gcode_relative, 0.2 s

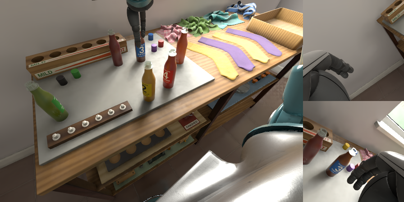R 541 -268 223, 4 -3 -100, 76 -64 5, 42, tips 15 18 124, 24 76 126, 6 75 125. L 402 397 323, 0 0 -100, -100 0 0, 96, tips 15 12 123, 21 -106 124, 4 -106 125. Base. Head -37 52. Camera 183 -46 429, 50 -37 -78, -60 -80 0

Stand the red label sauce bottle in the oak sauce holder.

T1 G91 G1 X0.0 Y0.0 Z0.0 A0.0 B0.0 C0.0 S42.7
M100 (base) -25.3 -20.3 -4.7
